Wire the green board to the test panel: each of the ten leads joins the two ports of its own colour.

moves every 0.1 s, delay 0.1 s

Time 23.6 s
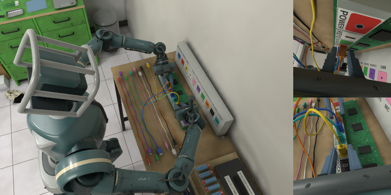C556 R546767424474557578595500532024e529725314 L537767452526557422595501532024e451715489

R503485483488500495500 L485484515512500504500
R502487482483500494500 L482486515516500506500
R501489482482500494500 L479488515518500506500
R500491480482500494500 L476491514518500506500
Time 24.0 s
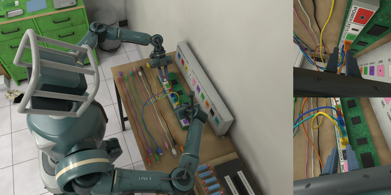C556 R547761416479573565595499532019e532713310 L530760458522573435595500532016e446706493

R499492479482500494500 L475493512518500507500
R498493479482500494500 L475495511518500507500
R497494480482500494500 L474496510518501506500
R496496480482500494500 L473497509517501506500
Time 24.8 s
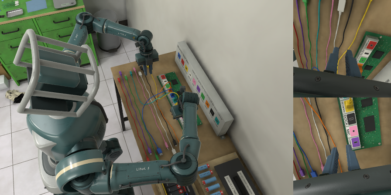C556 R544756397495598517595500532019e533690315 L507756468506599484595499532016e433695496

R495502479482500494500 L472502507518500507500e496493500
R494502480482500494500 L473502507517500506500
R494503480482500494500 L473503506517501506500
R494506480482500494500e495491518 L473505506518500507500
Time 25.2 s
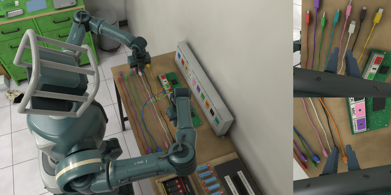C556 R541757388504599489595500532019e532684321 L495757471497599512595499532016e430692497

R495508480482500494500e494492521 L473507507518500507500
R496510482482500494500e494497522 L474509506517500506500
R496513485482500494500e495506523 L476513506517500506500
R496517488483500494500e494510526 L480516505517500506500
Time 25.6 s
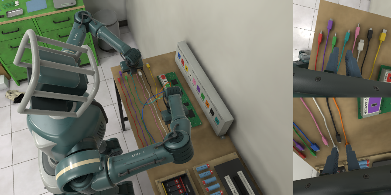C556 R539761380513592462595500532019e530681329 L483760474488592538595500531016e430693496

R498519493486500495500 L487519503514500505500
R499516497490499496500 L493517501510500504500
R500508499495499498500 L497510500
hold
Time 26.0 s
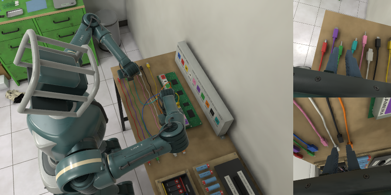C556 R538768377519582446594500533019e527686340 L478767475482582555595500531016e438696495

R500500500
hold
R500502499 L499503502
R500508496500501500500 L497511505
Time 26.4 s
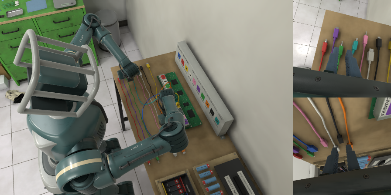C556 R538768377519582446594500533019e527687341 L478768475482582555595500531016e439696495

R501513494 L497518506500499500500
R502515495 L499518504
R501514496 L500512502
R501511498 L499506500
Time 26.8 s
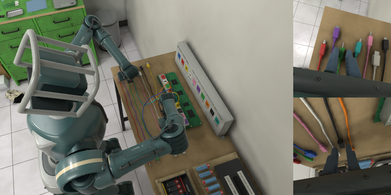C556 R539774374518582445595500532019e528690340 L477775477481582554595500532016e438698495

R500507499501500501500
L500500500
R500501500
R500500500500500500481 L500500500500500500483
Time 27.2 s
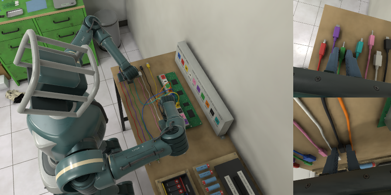C556 R539776374518582446595500532019e528692339 L477775477482582554595500532016e438699495

R500500500 L500500500
hold
hold
L500499500
R500492501501500500500 L501491500498500499500
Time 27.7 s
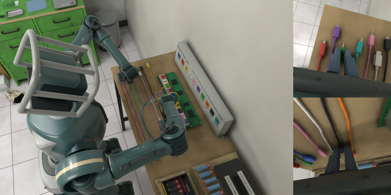C556 R539777374518582446595500532012e528692340 L477776477482582554595500532009e438699495

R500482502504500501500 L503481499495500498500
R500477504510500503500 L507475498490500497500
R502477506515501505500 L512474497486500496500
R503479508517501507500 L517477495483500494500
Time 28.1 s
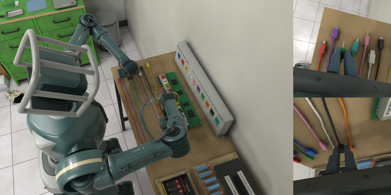C556 R539770375516587453595500532012e529687335 L478768477484587547595500532009e433696496

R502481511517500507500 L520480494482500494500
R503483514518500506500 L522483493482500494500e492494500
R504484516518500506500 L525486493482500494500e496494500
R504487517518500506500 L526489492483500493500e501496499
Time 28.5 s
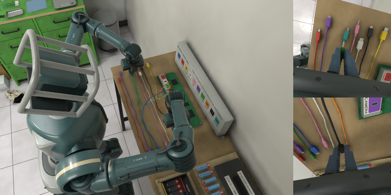C556 R540761380507597477595500531012e532683322 L487759474492597522595501532009e426693497

R504489519517500506500 L527490492483500493500
R505491520517500506500 L527492492482500494500
R505492521518500506500 L527494492482500494500
R505494521518500506500 L528495491482500493500
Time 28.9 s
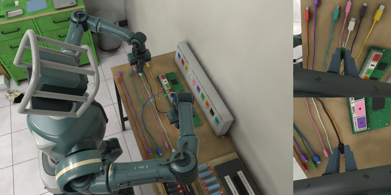C556 R542756388498600504595500531012e533685313 L498755470501600495595501532009e427692497

R505495521518500507500 L528496491482500494500
R505496522518500507500 L528497492483500494500
R505497523518500506500 L528497492483500493500
R505498523518500506500 L528498491482500493500
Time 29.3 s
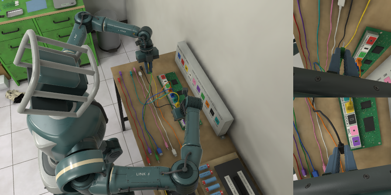C556 R545754398489594531595501531012e534692308 L511753466510594468595500532009e432694496

R505500522518500506500 L528499492482500494500
R505502522518500506500 L528501492482500494500
R505504522518500506500 L528503491482499494500
R504507520518500506500 L527507491482499494500
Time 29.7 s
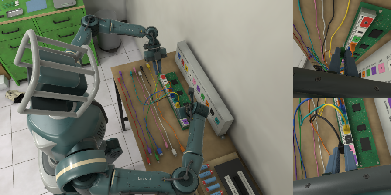C556 R547753408481581556595501532012e534702306 L524752463518580443595500531009e439699495

R504511518518500506500 L525511492483500494500
R503516514515500505500 L519515494486500494500
R502518508511500504500 L512518497490500496500
R500512504506500502500 L505513499494500498500
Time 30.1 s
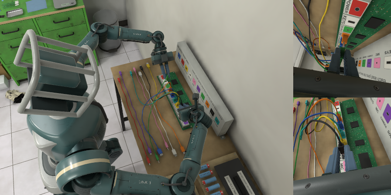C556 R549758416475562574595500532012e532717307 L534757459525562425595500532009e448707492

R500505501 L501505499
hold
L500500500
hold
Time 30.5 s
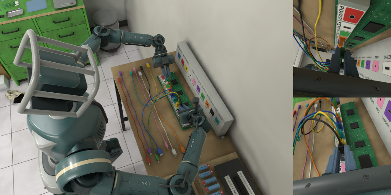C556 R549762417474557578595500532012e530721307 L536760459526557422595500532009e450711490

hold
R499502499507500502500 L498504499500499500500e498498501
R499504499514500504500 L497508499
R500506498517500505500 L498509500
